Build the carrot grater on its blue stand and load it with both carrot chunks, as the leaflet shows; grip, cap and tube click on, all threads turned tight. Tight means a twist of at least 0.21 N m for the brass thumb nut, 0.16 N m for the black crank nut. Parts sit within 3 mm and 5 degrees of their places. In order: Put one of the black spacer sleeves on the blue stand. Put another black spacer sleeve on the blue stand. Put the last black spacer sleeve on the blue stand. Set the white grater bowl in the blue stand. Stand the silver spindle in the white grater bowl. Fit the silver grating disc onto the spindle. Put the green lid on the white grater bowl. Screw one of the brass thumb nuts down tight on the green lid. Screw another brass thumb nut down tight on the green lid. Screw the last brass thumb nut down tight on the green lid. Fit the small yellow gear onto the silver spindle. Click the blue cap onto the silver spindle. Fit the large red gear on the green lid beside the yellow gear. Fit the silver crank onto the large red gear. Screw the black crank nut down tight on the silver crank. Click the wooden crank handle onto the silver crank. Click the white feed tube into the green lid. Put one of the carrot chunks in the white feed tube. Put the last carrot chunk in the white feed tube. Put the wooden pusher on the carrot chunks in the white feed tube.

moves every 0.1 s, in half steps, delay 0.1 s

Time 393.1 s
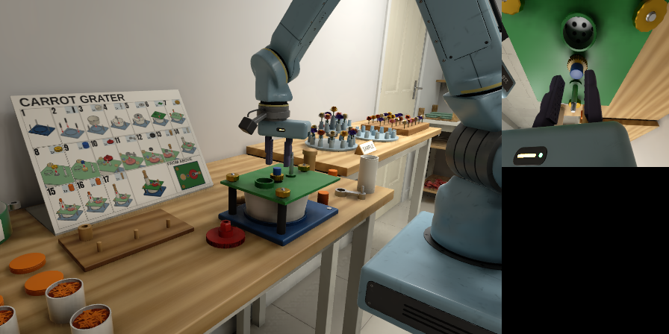C516 R514551429500600501410500543029e557445385

R445506453509538494500
R434522441510544492500
R427536436510550492500
R427552436510548492500
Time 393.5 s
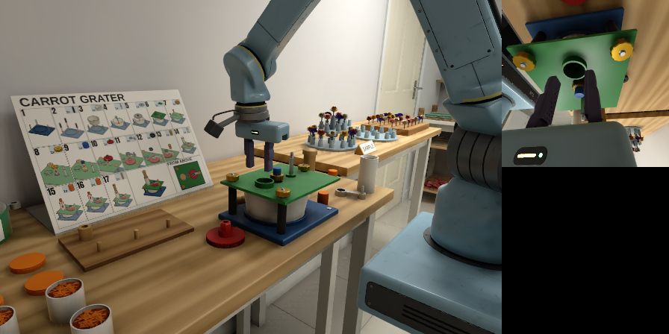C516 R501553419507600506426501568035e545455370

R439558447508540491500
R459554465504528493500
R477546480502516497500
R493526493500508500500
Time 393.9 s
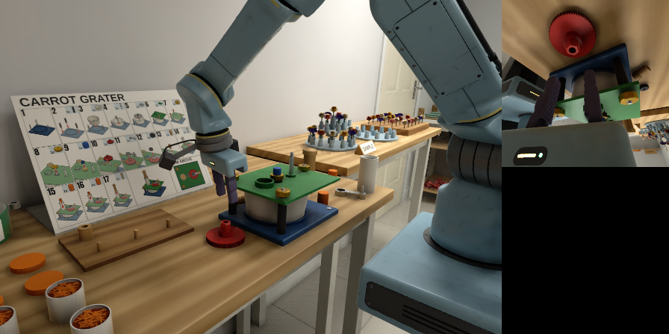C516 R489565409515598509447501585035e534469360

hold
R502500501
R500500500
R500504500500498500500
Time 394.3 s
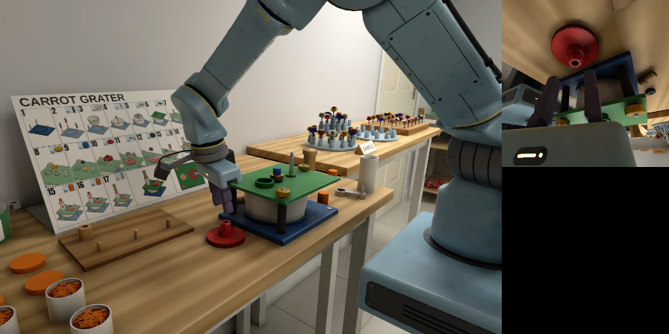C516 R488567408515598508449501586035e533470360

R506526499500492500500
R510548499500486500500
R510550499500488500500
R510540499
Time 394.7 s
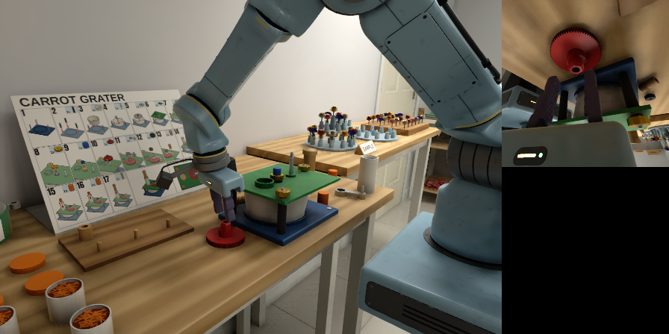C516 R490574408515598509443501582035e531473360

R504520501
hold
R500500500
R500500500500500500476
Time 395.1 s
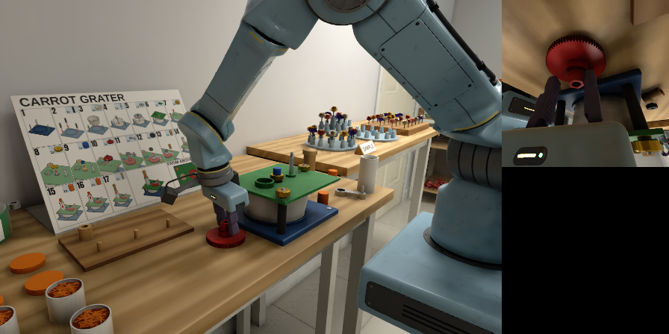C516 R491578408514598509442501582035e530474360

R501500498
hold
hold
hold
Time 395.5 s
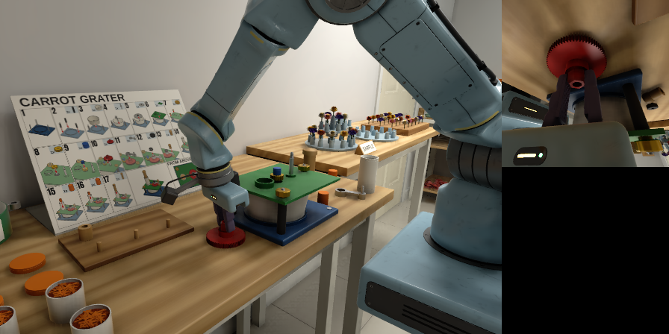C516 R491578408514598509442501582020e530474360

hold
hold
hold
R500468500
